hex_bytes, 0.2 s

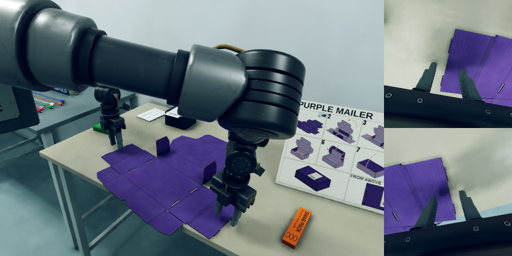R 108 534 525, -7 100 7, 73 10 -68, 44. L -297 535 904, 7 100 -7, 72 -10 -68, 44. Base. Camera 567, 1 45 89, 100 -2 0

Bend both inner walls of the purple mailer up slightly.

8057E48458008008009A27FF81F84580080080099A800800800
